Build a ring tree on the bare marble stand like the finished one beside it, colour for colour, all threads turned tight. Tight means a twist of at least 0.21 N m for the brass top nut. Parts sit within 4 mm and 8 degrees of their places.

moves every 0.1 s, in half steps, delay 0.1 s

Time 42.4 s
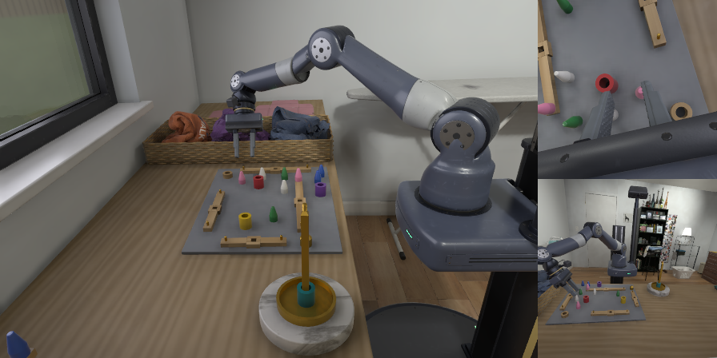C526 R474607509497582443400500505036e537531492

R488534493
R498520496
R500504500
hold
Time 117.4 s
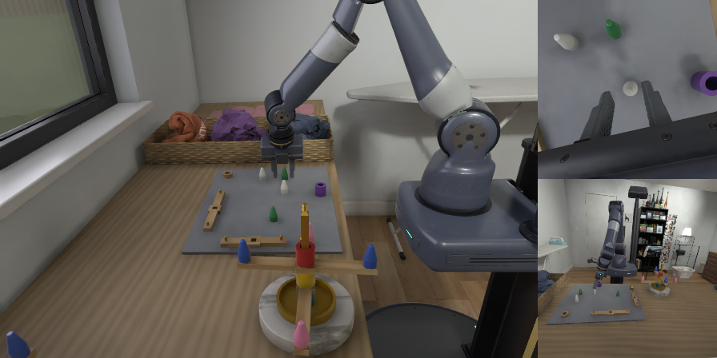C526 R505613490502594534600500494036e553491454

hold
R503498500
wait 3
R502514501
R503530502
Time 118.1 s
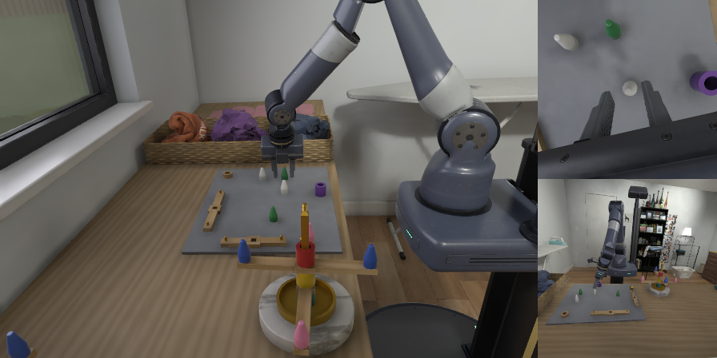C526 R505614490502594534600500494036e552491455

R502542504
R501544506
R501538506
R502530504
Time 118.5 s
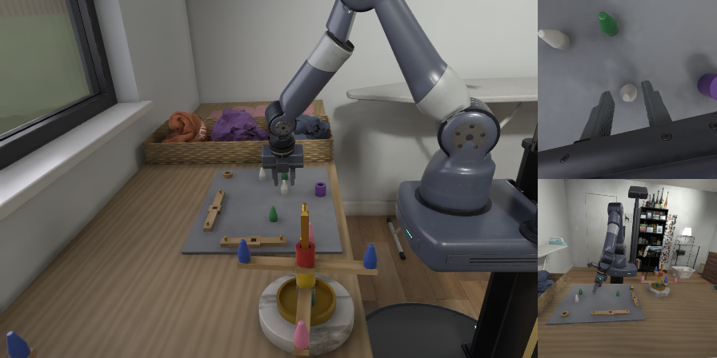C526 R505622491502594534600500494036e546496457

R502518501
hold
hold
R500498500500500500474
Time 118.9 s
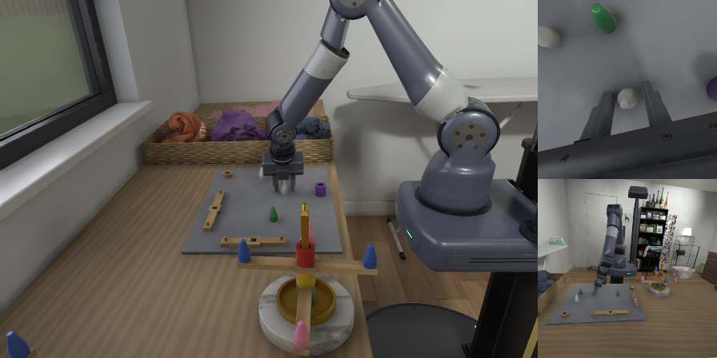C526 R505625491502594534600500494036e545497458

hold
hold
hold
hold
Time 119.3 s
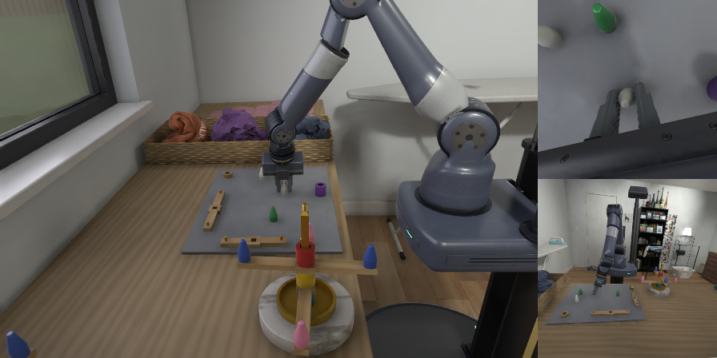C526 R505625491502594534600500494020e545498458

hold
R503482500
R500466500
R491458498
R475460496
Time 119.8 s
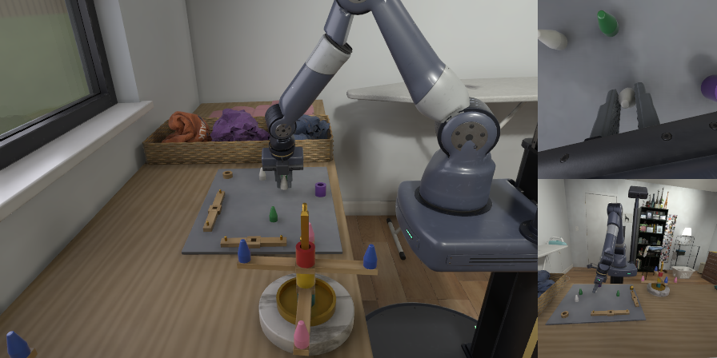C526 R503618491502594534600500494020e548494456

R456472491
R439484487
R420492485
R408492484
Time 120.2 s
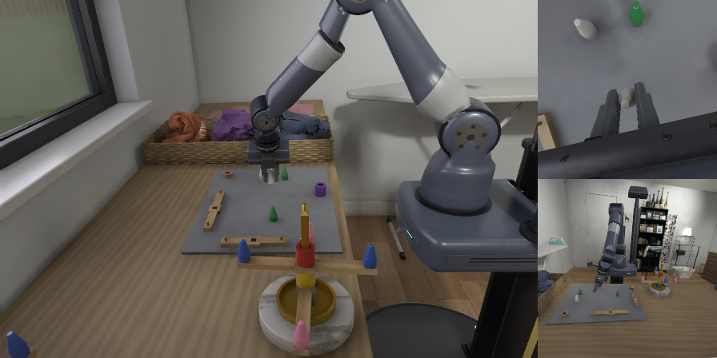C526 R491615488502594534600500494020e544497454

R402490482
R402490482
R414492483
R432496487
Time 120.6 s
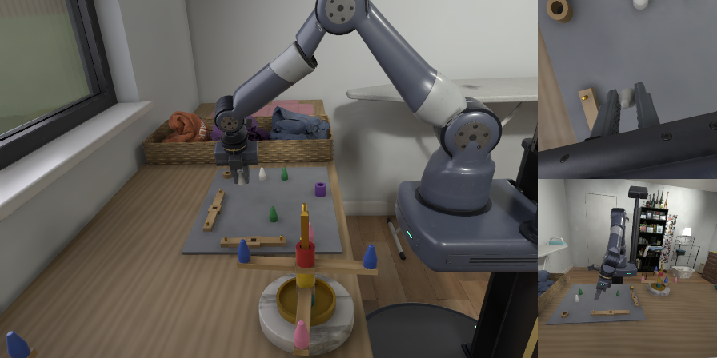C526 R470613484503594534600499494020e534506452

R455506492
R475516496
R490512500
hold
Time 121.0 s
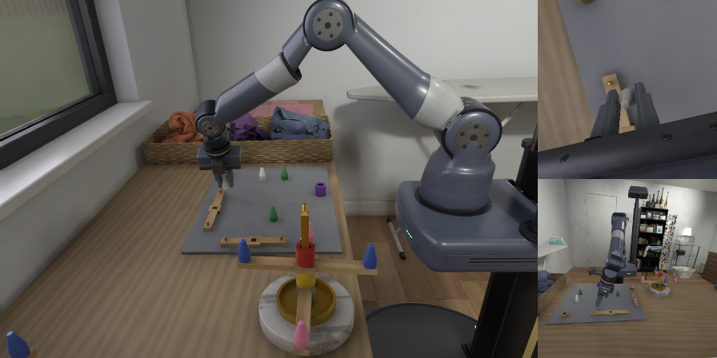C526 R463615483502594534600500494020e530511451

hold
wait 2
R491502511
R481504521
R480508525502500501500
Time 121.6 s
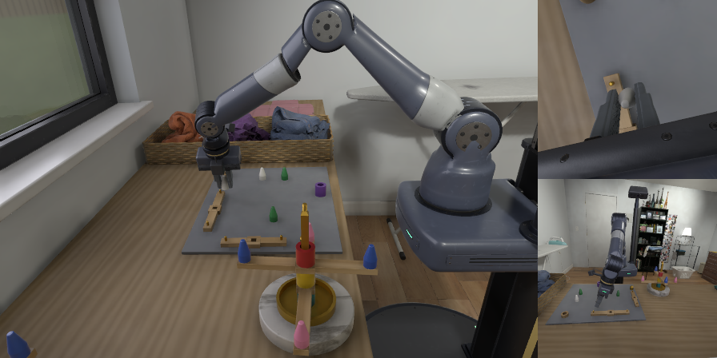C526 R461616485502594534600500494020e529514452

R481510524
R489514514
R496518505
R500518500
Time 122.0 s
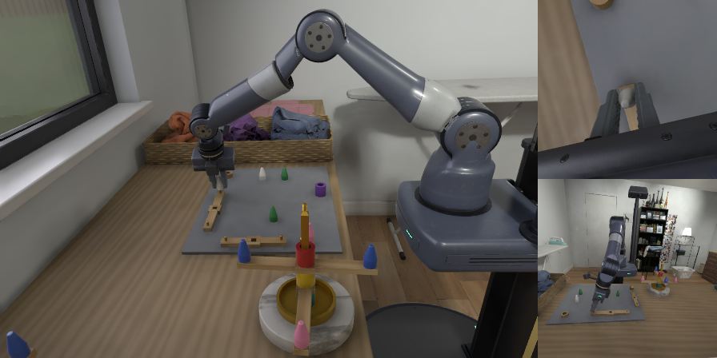C526 R458619488502594535600500494020e526518454

R502518501
R502510501
hold
hold
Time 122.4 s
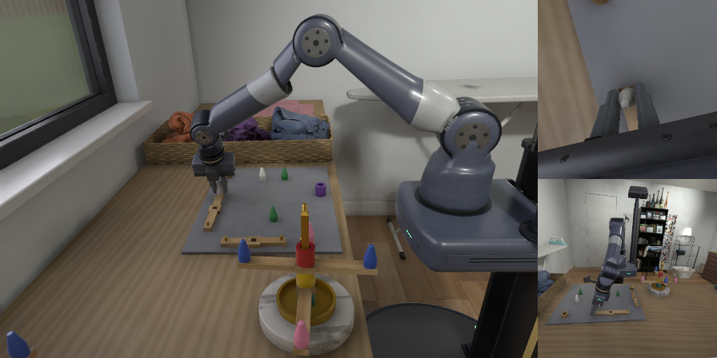C526 R458622489501594535600501494020e525519454

R503500500500500500516
hold
hold
hold
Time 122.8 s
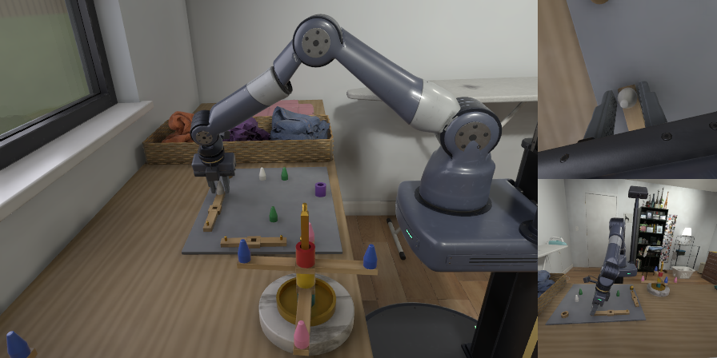C526 R458622489502594535600500494036e525519454

hold
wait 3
R501480493
R501460488
R507442491
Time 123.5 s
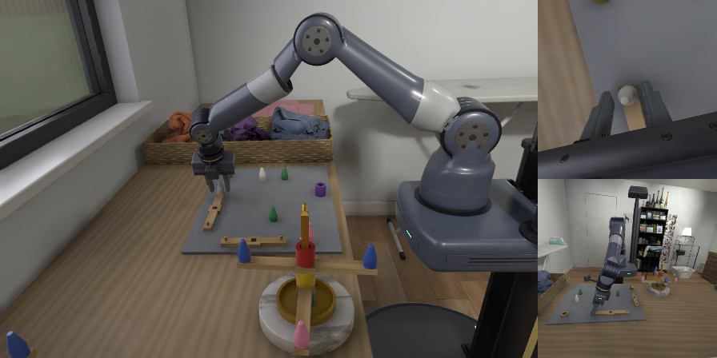C526 R458618487502594535600500494036e527517453

R517434498
R534438519
R550452540
R565466559
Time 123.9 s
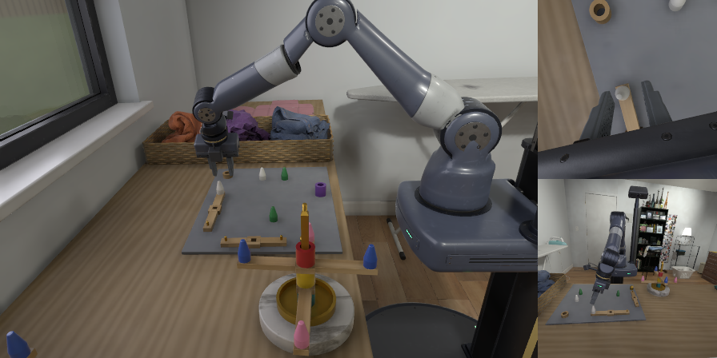C526 R465606491501594535600501494036e534507454

R577476571
R581488574
R575500570
R562518557498500499500
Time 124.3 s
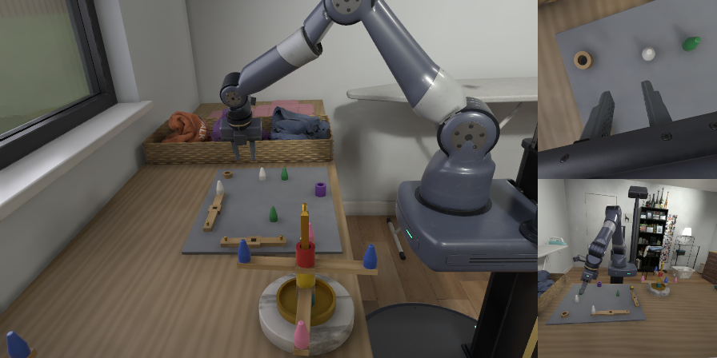C526 R481603506501594535600501494036e544499461

R548534543
R529542528
R515540517
R507524508
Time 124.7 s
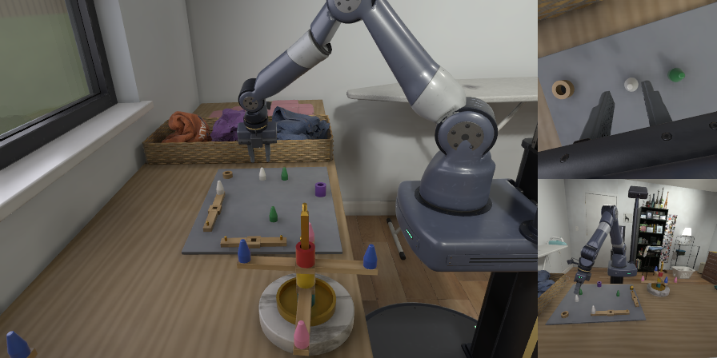C526 R488611513502594534600500494036e544501466

hold
hold
hold
R500514500
R502530501
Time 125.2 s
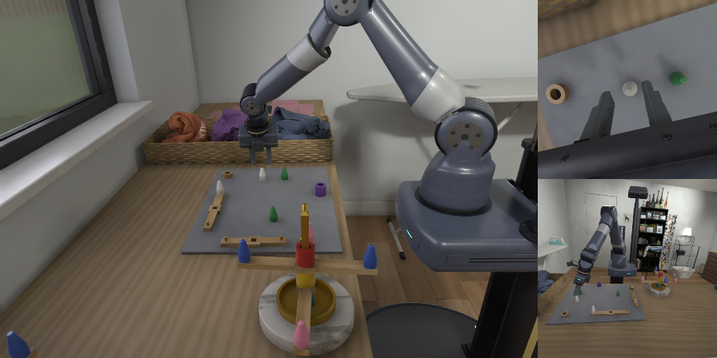C526 R488614514502594534600500494036e543502467

R502540504
R502542504
R502538504
R502530504
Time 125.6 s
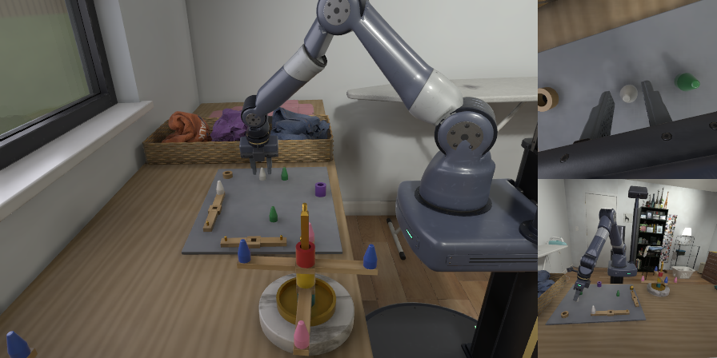C526 R489624515502594534600500494036e540507469

R500516503
hold
R503498500
R503498500500500500474
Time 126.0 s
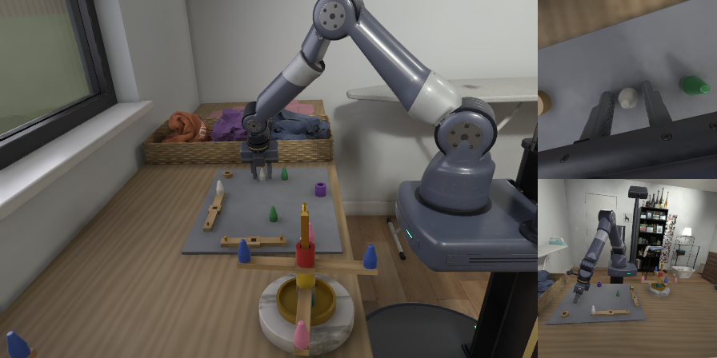C526 R488625515502594534600500494036e539508470

hold
hold
hold
hold
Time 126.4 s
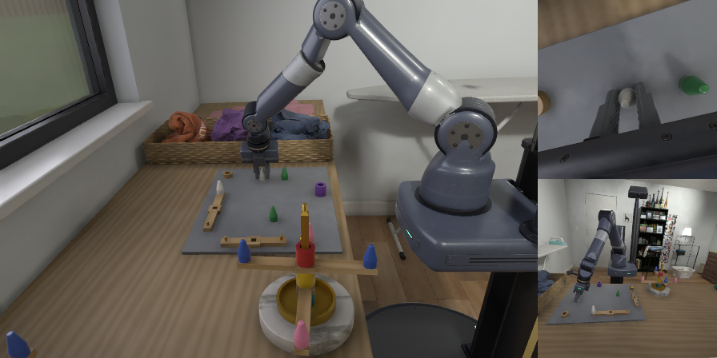C526 R488625515502594534600500494021e539508470

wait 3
R501482498
R500466497
R496458486
R488462473
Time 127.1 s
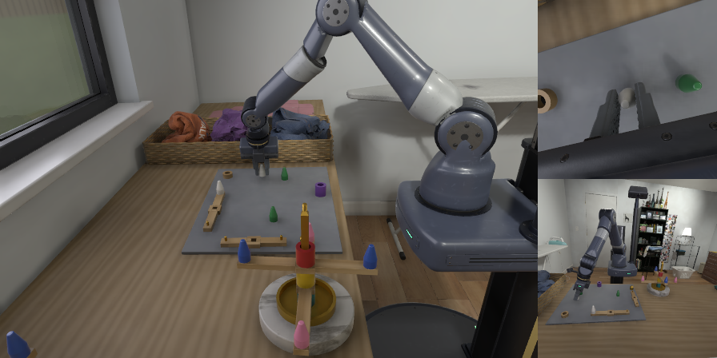C526 R488619514502594534600500494021e541505468

R479474453
R469484432
R462490416
R458492411
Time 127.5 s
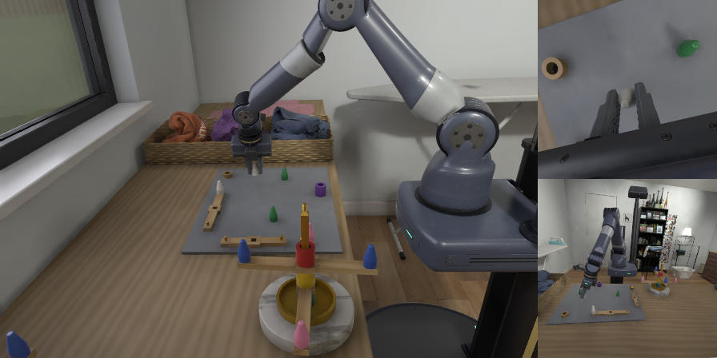C526 R482615500502594534600500494021e539503460

R456494407
R458494408
R458494408
R458494408
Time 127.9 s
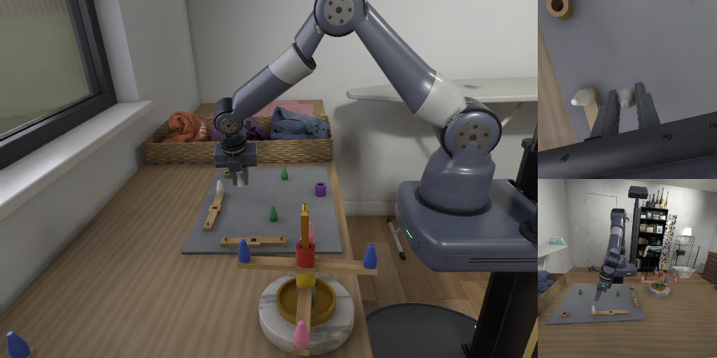C526 R472614480502594534600500494021e535505449

R457494410
R458494411
R464496420
R469498432
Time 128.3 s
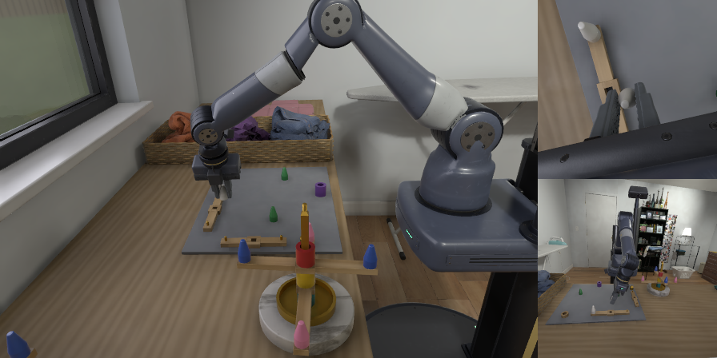C526 R462613460502594534600500494021e530510439

R477506451
R487514472
R496512486
hold
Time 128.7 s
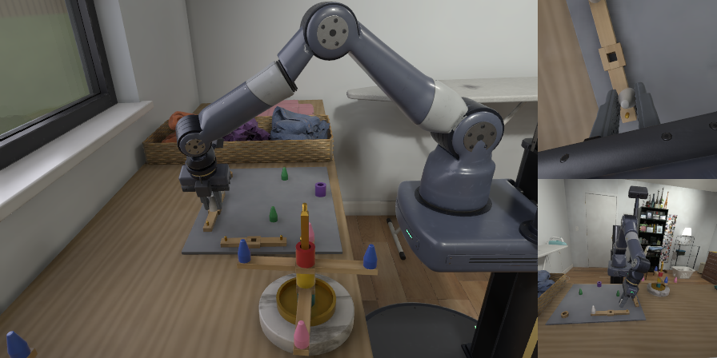C526 R459615453502594534600500494021e528513436

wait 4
R503498502
hold
hold
hold
